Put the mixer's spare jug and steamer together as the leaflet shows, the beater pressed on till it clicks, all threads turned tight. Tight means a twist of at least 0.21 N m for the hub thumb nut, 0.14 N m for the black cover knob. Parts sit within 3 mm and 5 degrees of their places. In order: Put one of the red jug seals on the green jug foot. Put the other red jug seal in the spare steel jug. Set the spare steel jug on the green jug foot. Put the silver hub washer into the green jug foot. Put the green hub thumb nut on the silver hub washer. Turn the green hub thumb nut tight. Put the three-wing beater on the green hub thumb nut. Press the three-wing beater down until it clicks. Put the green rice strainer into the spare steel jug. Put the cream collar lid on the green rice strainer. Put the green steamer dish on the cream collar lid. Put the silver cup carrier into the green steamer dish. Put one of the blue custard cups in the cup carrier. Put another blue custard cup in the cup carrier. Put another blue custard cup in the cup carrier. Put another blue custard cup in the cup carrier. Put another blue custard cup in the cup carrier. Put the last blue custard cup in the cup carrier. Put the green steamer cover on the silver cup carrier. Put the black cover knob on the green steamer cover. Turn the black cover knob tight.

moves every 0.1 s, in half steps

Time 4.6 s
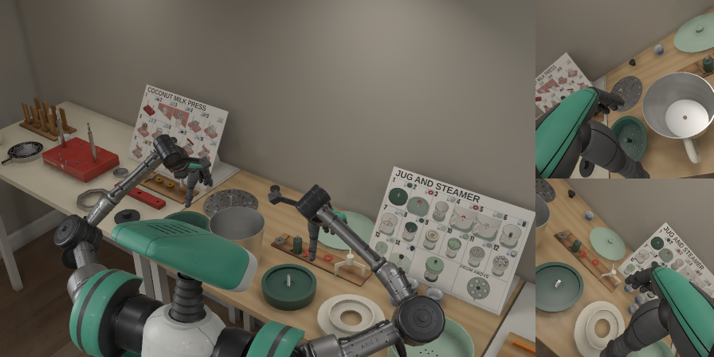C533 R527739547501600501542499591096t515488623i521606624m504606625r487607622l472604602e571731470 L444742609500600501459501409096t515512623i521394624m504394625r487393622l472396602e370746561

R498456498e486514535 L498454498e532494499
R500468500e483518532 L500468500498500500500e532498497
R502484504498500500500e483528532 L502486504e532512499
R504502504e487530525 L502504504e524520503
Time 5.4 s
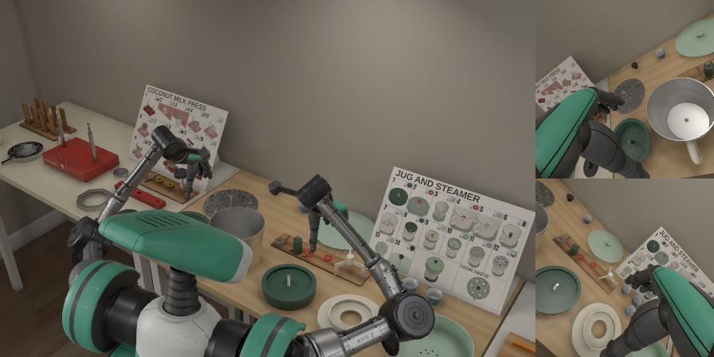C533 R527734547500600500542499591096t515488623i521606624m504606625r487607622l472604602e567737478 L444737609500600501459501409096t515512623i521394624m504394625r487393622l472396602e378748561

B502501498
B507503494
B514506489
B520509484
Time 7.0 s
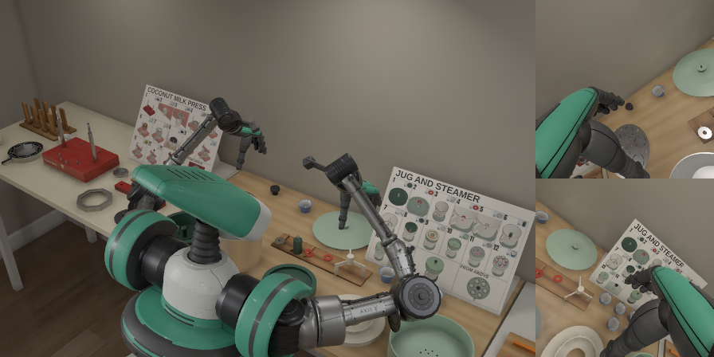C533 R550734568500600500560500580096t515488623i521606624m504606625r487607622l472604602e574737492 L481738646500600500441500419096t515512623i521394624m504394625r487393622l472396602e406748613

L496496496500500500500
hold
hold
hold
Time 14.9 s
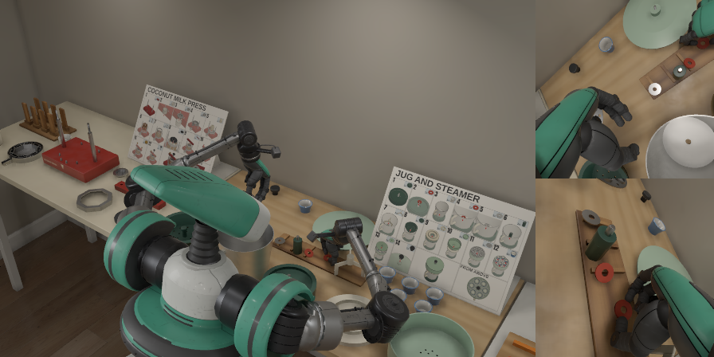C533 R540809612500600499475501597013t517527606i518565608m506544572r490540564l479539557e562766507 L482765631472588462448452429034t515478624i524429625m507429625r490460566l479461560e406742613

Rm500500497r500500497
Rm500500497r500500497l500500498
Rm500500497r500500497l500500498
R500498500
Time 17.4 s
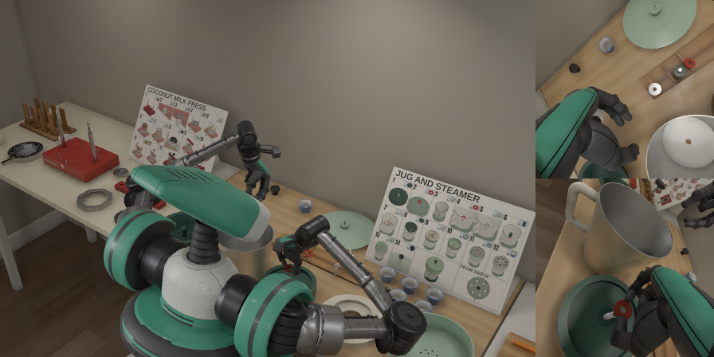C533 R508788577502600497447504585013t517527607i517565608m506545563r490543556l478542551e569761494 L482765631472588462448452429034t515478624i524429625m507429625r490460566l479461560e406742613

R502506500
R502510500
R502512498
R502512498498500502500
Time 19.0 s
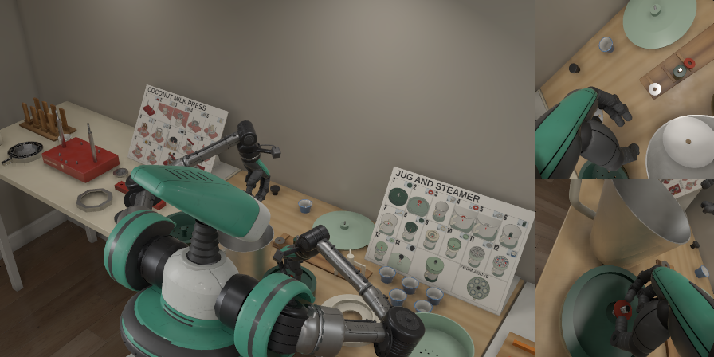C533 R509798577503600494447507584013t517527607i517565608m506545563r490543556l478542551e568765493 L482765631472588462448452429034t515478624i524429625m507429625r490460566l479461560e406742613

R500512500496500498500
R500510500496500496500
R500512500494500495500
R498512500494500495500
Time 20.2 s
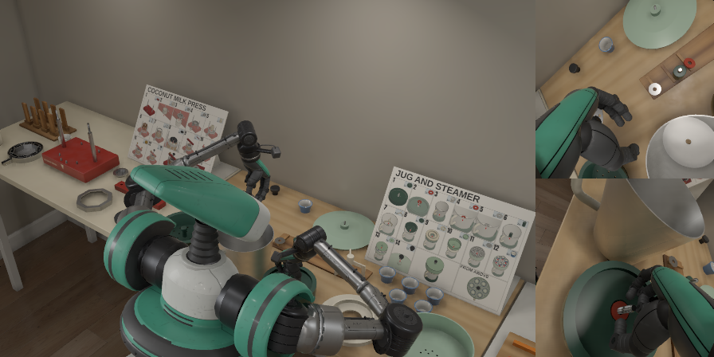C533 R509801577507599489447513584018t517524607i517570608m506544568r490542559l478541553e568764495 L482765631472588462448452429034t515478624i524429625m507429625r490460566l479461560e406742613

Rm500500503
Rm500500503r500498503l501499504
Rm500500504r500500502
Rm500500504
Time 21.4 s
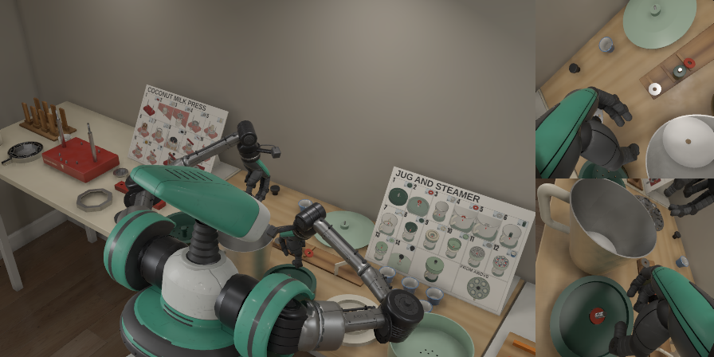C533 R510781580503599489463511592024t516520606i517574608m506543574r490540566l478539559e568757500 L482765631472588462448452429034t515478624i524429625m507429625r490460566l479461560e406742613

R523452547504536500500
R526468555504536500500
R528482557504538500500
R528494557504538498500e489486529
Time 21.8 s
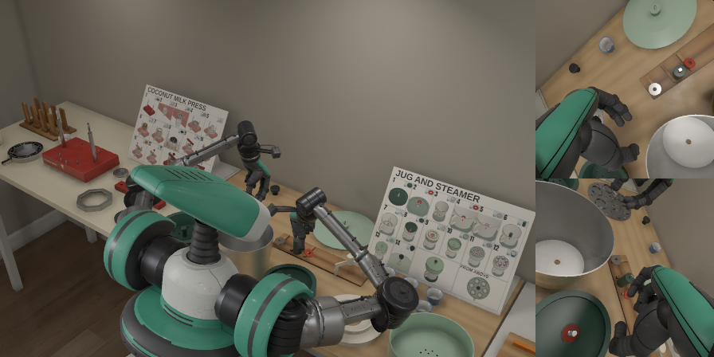C533 R515775592500600491489509599024t516520606i517574608m506543574r490540566l478539559e567754506 L482765631471588462448452429034t515478624i524429625m507429625r490460566l479461560e406742613

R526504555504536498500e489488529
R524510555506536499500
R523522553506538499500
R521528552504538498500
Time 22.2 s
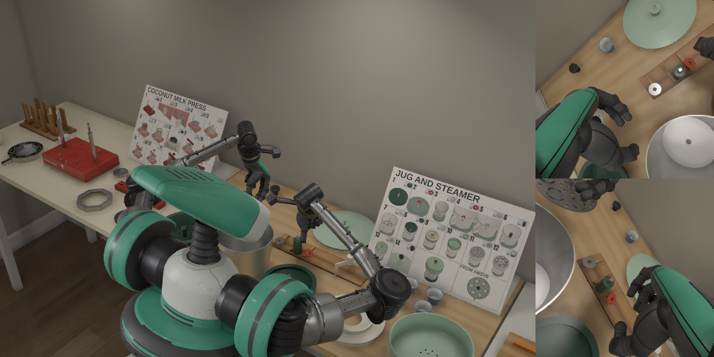C533 R520778603498600494516506599024t516520606i517574608m506543574r490540566l478539559e564753512 L482765631472588462448452429034t515478624i524429625m507429625r490460566l479461560e406742613

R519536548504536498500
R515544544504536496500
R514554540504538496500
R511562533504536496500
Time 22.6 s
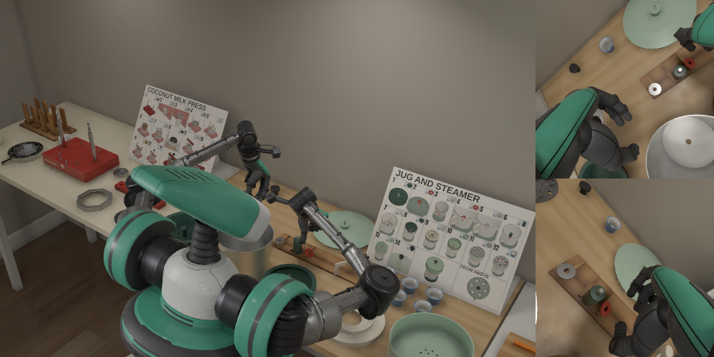C533 R524788613498600497541504591024t516520606i517574608m506543574r490540566l478539559e558755519 L482765631472588462448452429034t515478624i524429625m507429625r490460566l479461560e406742613

R507570525504536496500
R505568515504532496500
R501556506504524498500e485518508
R500538502502514498500
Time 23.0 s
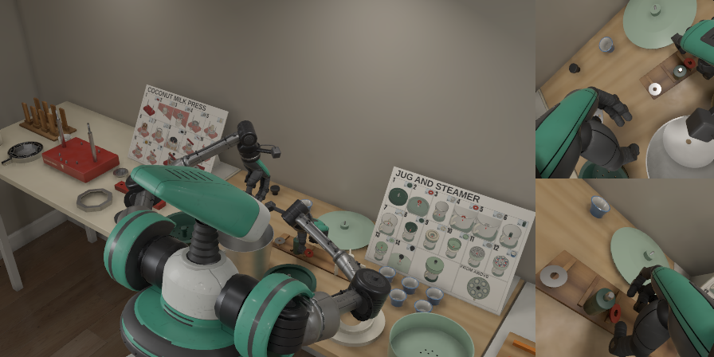C533 R525800616499600499559501581024t516520606i517574608m506543574r490540566l478539559e554761522 L482765631472588462448452429034t515478624i524429625m507429625r490460566l479461560e406742613

hold
hold
R500500500
hold
R500500498504500504500
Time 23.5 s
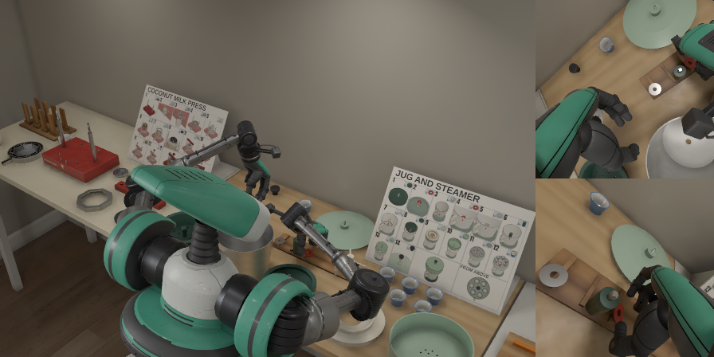C533 R524802616500600500560500580024t516520606i517574608m506543574r490540566l478539559e553761522 L482765631472588462448452429034t515478624i524429625m507429625r490460566l479461560e406742613

R502502498510500515500
R504504496515502526500
R505506494517502528500
R504504496517500528500
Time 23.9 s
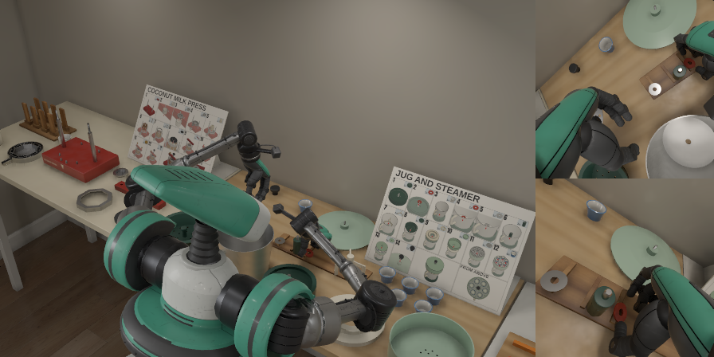C533 R525803616483598510560502580024t516520606i517574608m506543574r490540566l478539559e557765516 L482765631472588462448452429034t515478624i524429625m507429625r490460566l479461560e406742613

R504506496517500528500
R504506496517500528500
R504506496517500528500
R504506498517500528500
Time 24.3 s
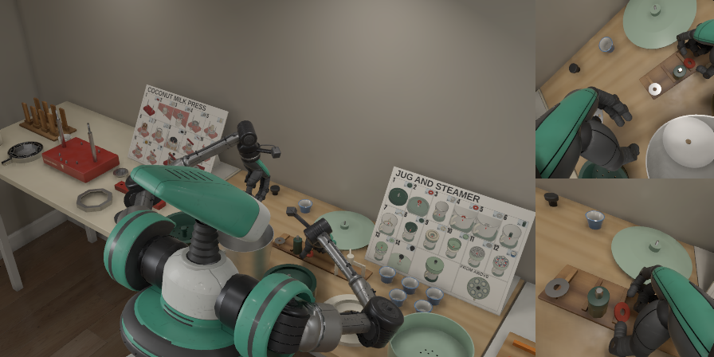C533 R525804616464591521559505580024t516520606i517574608m506543574r490540566l478539559e560770507 L482765631472588462448452429034t515478624i524429625m507429625r490460566l479461560e406742613

R504508496517502528500
R502508496516502524500e508516467
R500510498509500513500
R500510500
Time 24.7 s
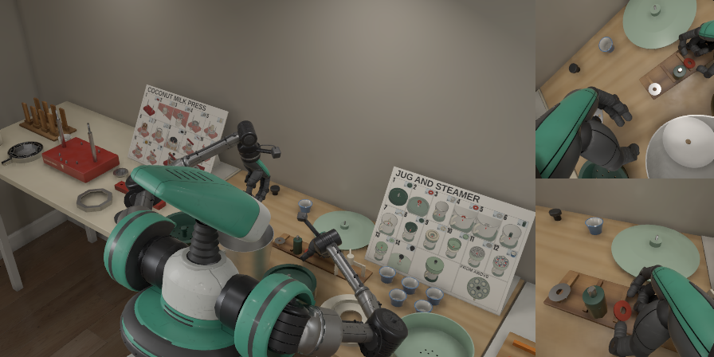C533 R525805616453583529559506580024t516520606i517574608m506543574r490540566l478539559e561774501 L482765631472588462448452429034t515478624i524429625m507429625r490460566l479461560e406742613

R498512500
R500512500
R500512500
R500514500
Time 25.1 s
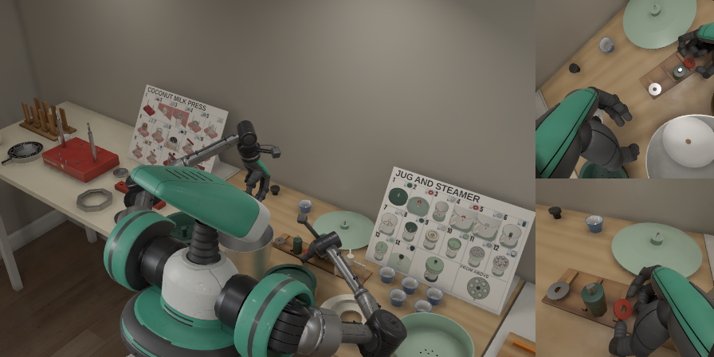C533 R525807616453583529559505581024t516520606i517573607m506543574r490540566l478539559e561775501 L482765631472588462448453429034t515478624i524429625m507429625r490460566l479461560e406742613

R500498500i499500501
hold
hold
hold
Ri500501500
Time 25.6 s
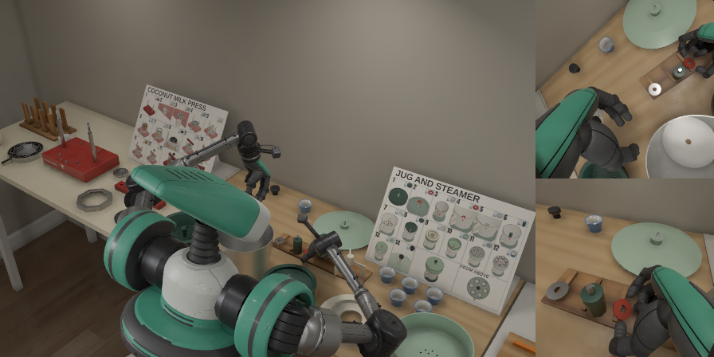C533 R525807616453583529559506580024t516520606i516574608m506543574r490540566l478539559e560775501 L482765631472588462448452429034t515478624i524429625m507429625r490460566l479461560e406742613

hold
Rt501505500i501495500
hold
hold
Rt500502500i501495500
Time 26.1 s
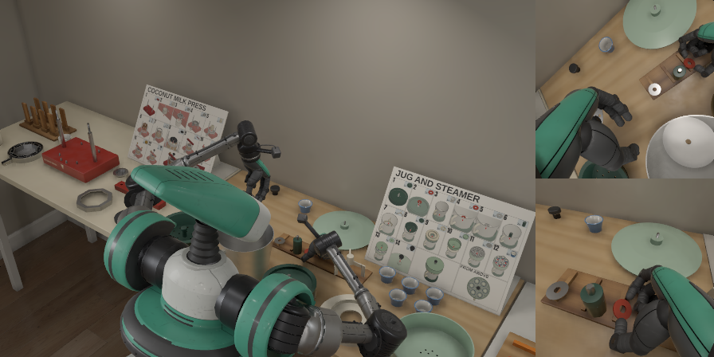C533 R525807616453583529559506580017t517524606i517569608m506543574r490540566l478539559e560775501 L482765631472588462448452429034t515478624i524429625m507429625r490460566l479461560e406742613

Ri500495500
Rt500502500i500495500
Rt500503500i500495500
Rt500500499i500498499
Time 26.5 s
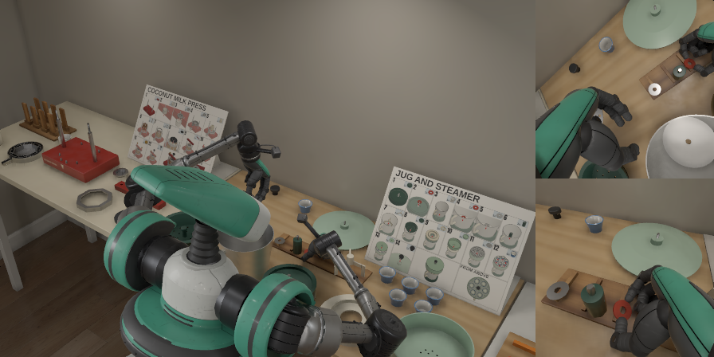C533 R525807616453583529559506580014t517526607i517565608m506543574r490540566l478539559e560774501 L482765631472588462448452429034t515478624i524429625m507429625r490460566l479461560e406742613

Rt500503499i501497498m500500497r500500498l501500498
R498500500t501504499i501495498r500500497l501500497
Rt500500501i500499501m500500501r500500501l500500501
Rt500504501i500497502
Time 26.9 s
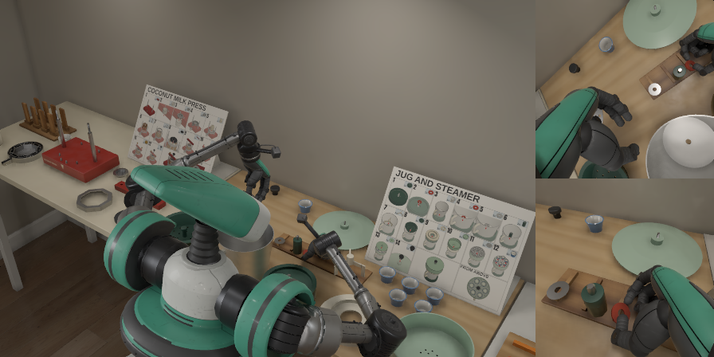C533 R525807616453583528559506580008t518529606i518560607m506543572r490540564l479539558e560775501 L482765631472588462448452429034t515478624i524429625m507429625r490460566l479461560e406742613

Ri500496501l500500502
Rt500504500i500495500
Ri500500499
Ri501497498r500500499l500500499
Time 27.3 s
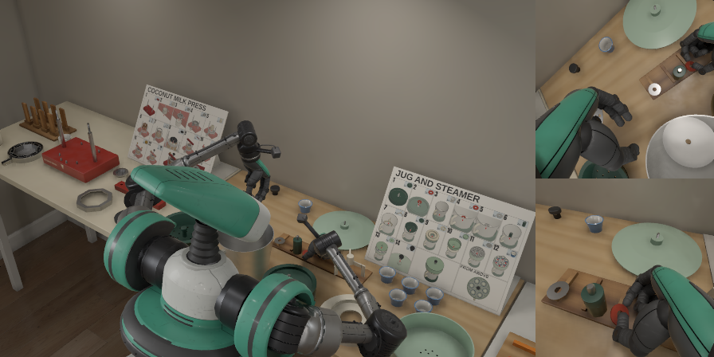C533 R525807616453583529559506580003t517533606i518558608m506543574r490540566l479539560e560775501 L482765631472588462448452429034t515478624i524429625m507429625r490460566l479461560e406742613

Rt501502499i501496498m500500497r500500497l500500497
R500502500l501500497
Rt500503499i500497499m500500497r500500497l501501497
Ri500497499m500500497r500500497l501501498
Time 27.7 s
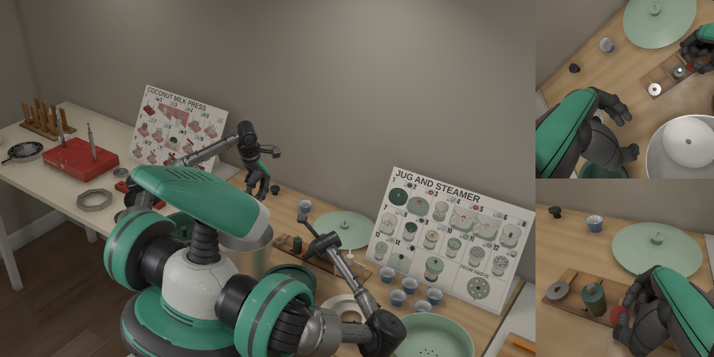C533 R525807616453583529559506581000t518534606i519555607m507543571r490540563l479539556e560775501 L482765631472588462448452429034t515478624i524429625m507429625r490460566l479461560e406742613

Rt500503499m500500497l500500498
R498502500i501496498m500500497r500500497l500500498
Rt500503498m500500497l500501498
Rt500504498i501495498m500500497r500501497l500501498
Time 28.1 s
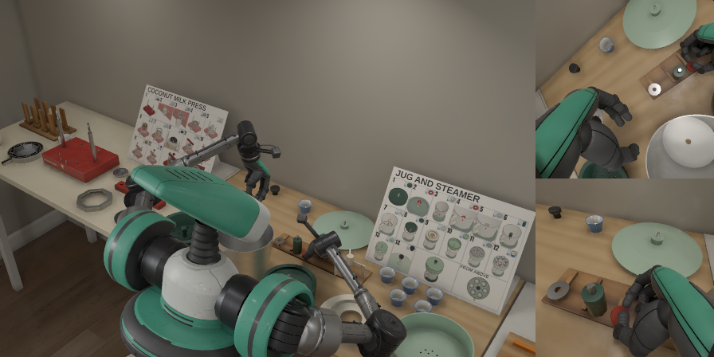C533 R525807616453583529559506580000t518535606i519555607m507543567r490540559l479540554e560775501 L482765631472588462448452429034t515478624i524429625m507429625r490460566l479461560e406742613

Rm500500497l500501498
hold
Rm500501498r500501498l500501499
Rt499502499i500497499m500501500r500501499
Rt500501500i500499500m500500501r500500501l500500501
Rt500499500i500501500l500499501
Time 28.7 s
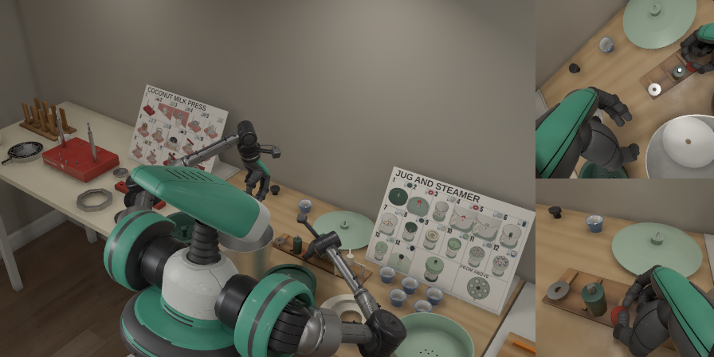C533 R525807616453583529559506580000t518535606i519555607m507544564r490542557l478542552e560775501 L482765631472588462448452429034t515478624i524429625m507429625r490460566l479461560e406742613

Rt500498500i500502500
Rt500497501i500503500
Rt500496501i500503500
Rt500490502i499511500m500499503r500500502l501500502
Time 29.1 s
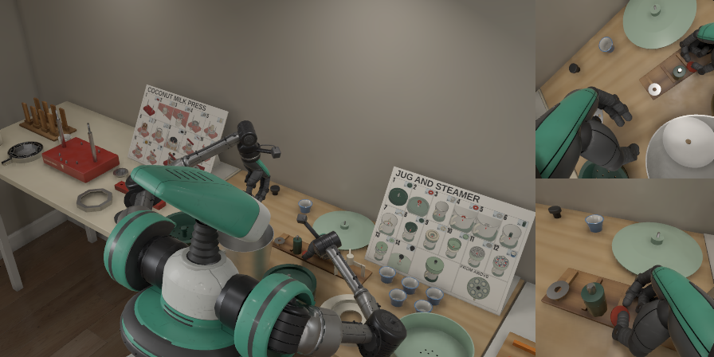C533 R525807616453583528559506580003t518533605i519558607m507544565r490541558l478541552e560775501 L482765631472588462448452429034t515478624i524429625m507429625r490460566l479461560e406742613

Rt498483501i498515500m500500506
Rt496482501i497516500m500500506l501498503
Rt497485500i498512499m500500505r500500502l500498503
Rt499496500i498508500m500500504l500500502
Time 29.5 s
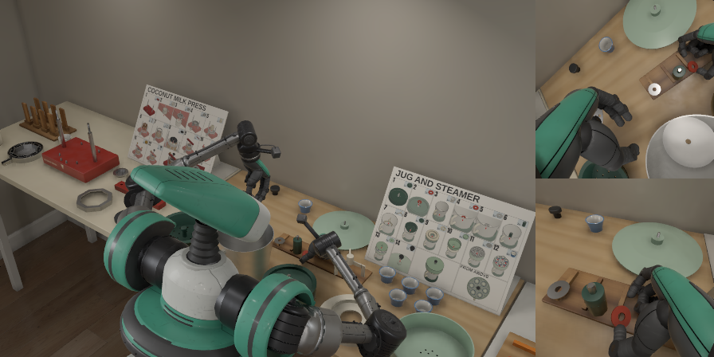C533 R525807616453583529559506581029t515515607i517574606m507543572r490541561l479539556e560775501 L482765631472588462448452429034t515478624i524429625m507429625r490460566l479461560e406742613

Rt502504499r500500502l500500502
Rt502506499i499502501r500500502
Ri500498501r500500502l501499502
Rt500502500i500497501r500500502l500500502
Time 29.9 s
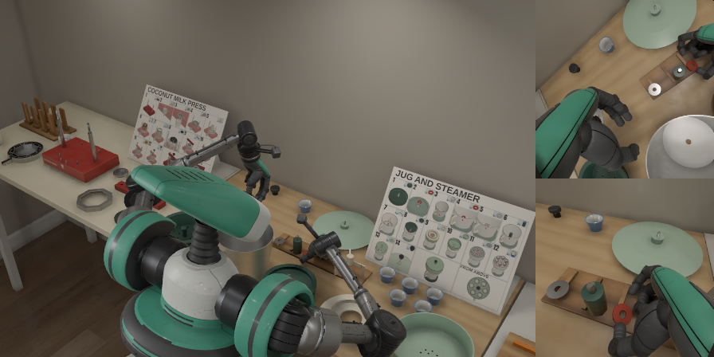C533 R525807616453583529559506580027t517519606i516579607m507543574r490541563l479539558e560775501 L482765631472588462448452429034t515478624i524429625m507429625r490460566l479461560e406742613

Ri500496501r500500502l500500502
Ri500496500
Rr500499501
R500492500i500497500r500499501
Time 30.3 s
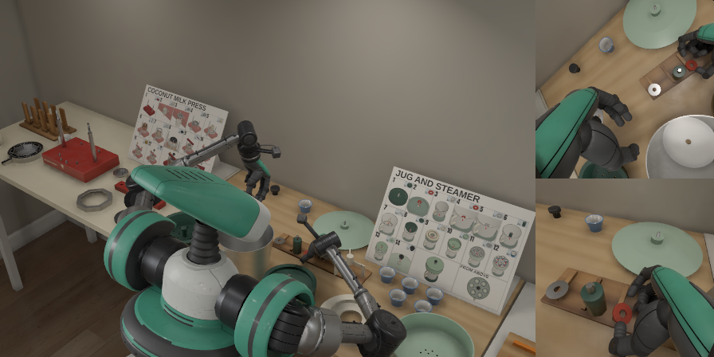C533 R525807616453583529559506580024t517520607i516575608m507543574r490541565l478539560e560775501 L482765631472588462448452429034t515478624i524429625m507429625r490460566l479461560e406742613

R500480500
R500472500
R500474500i500500499
R498482500i500501500
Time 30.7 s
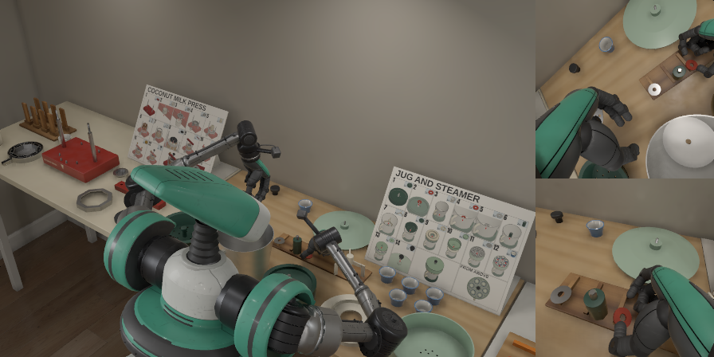C533 R525803616453583529559506580023t517520607i517573608m507543574r490540566l478539560e561773501 L482765631472588462448452429034t515478624i524429625m507429625r490460566l479461560e406742613

R498490500
Ri500501500
hold
hold
R500500498500500498500
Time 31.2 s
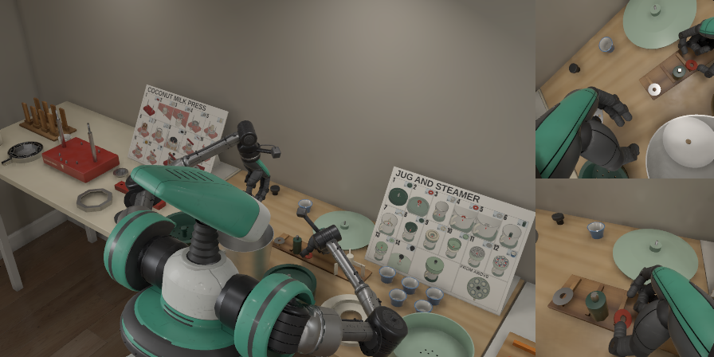C533 R525802616453583529559506580024t517520607i516574608m507543574r490540566l478539560e561773502 L482765631472588462448452429034t515478624i524429625m507429625r490460566l479461560e406742613

R498504496499500492500
R496508496495502485500
R494508495496502481500
R496508496496500481500
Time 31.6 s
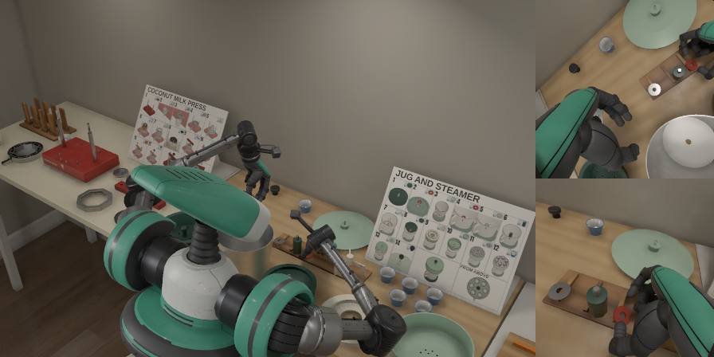C533 R524803615462588527560501580024t517520607i517574608m507543574r490540566l478539560e561773503 L482765631472588462448452429034t515478624i524429625m507429625r490460566l479461560e406742613

R497510494496500483500
R496510496497500490500
R496510498498500496500
R500512500
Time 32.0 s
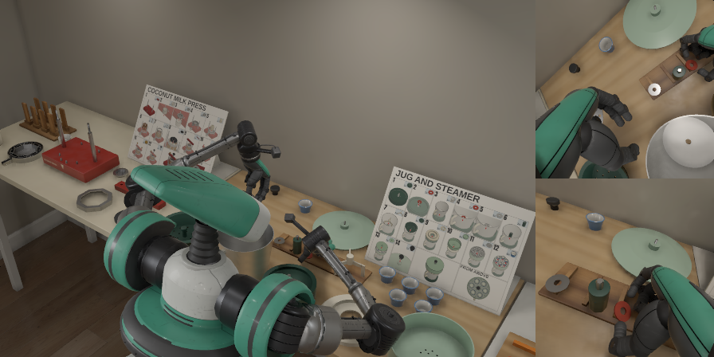C533 R524806614468591525560499580024t517520607i516574608m507543574r490540566l478539560e560773504 L482765631472588462448452429034t515478624i524429625m507429625r490460566l479461560e406742613

R500514500
R500512500
R498512500
R500510500
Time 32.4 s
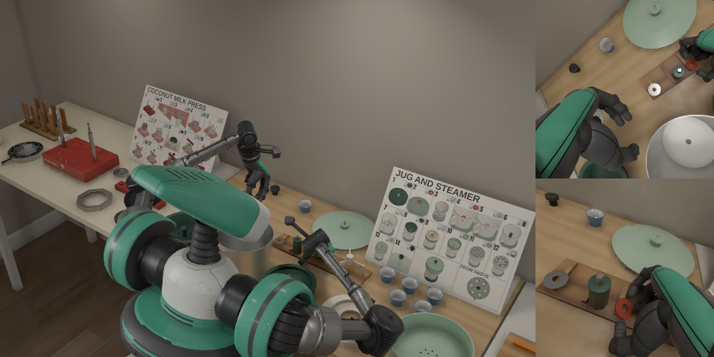C533 R524808614468591525560499580024t517520607i517574608m507543574r490540566l478539560e559774504 L482765631472588462448452429034t515478624i524429625m507429625r490460566l479461560e406742613

R500512498
R500510498
R500498500
R500498500
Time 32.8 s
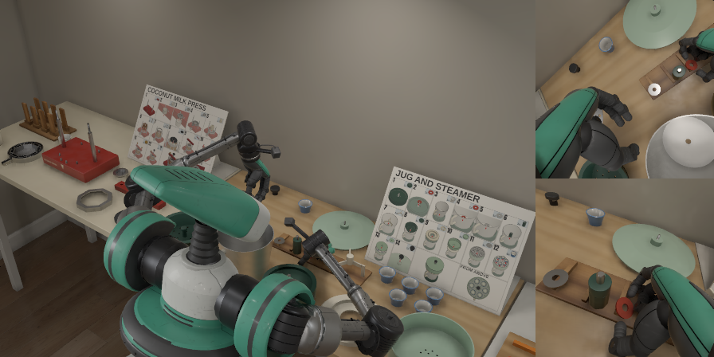C533 R524809614468591525560499580024t517520607i517574607m507543574r490540566l478539560e559774504 L482765631472588462448452429034t515478624i524429625m507429625r490460566l479461560e406742613

hold
hold
Ri499501501
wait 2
R500498498
Rt500503500i500498501
R500496500t500505500i500495500
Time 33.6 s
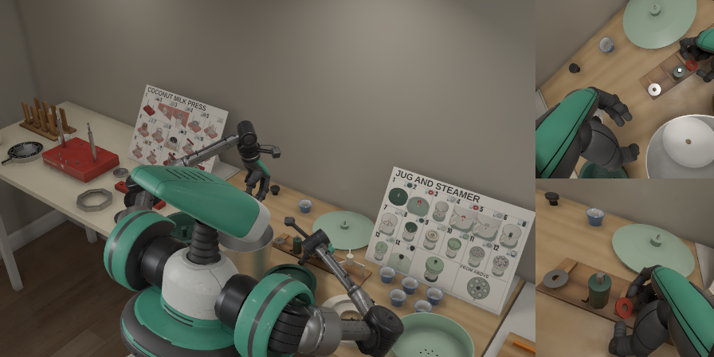C533 R524808614468591525560499580023t517520607i516574608m507543574r490540566l478539560e559774504 L482765631472588462448452429034t515478624i524429625m507429625r490460566l479461560e406742613

R500498500i501495500
Rt501503500i501495500
Ri501495500
Rt500502500i500495500
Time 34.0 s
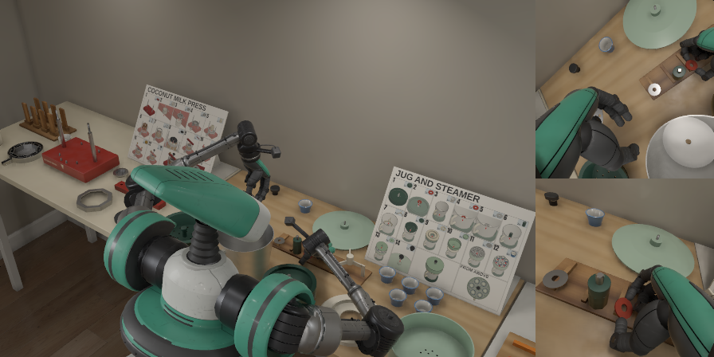C533 R524808614468591525560499580016t517525607i517567608m507543574r490540566l478539560e559774504 L482765631472588462448452429034t515478624i524429625m507429625r490460566l479461560e406742613

Rt499498499i500499499
Rt499501499i500498498m500500499r500500499l501500498
Rt500502499m500500497r500500497l501500497
Rt501503499i501497499
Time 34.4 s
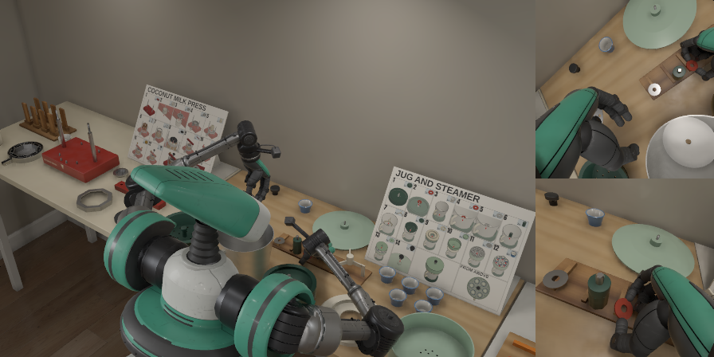C533 R524808614468591525560499580015t517525606i517566607m507543573r490540565l479539558e559774504 L482765631472588462448452429034t515478624i524429625m507429625r490460566l479461560e406742613

Ri500498500m500500497r500500497l500500497
Rt500501500m500500497r500500497
Rm500500497r500501498l500501498
Ri500497500 L500498498
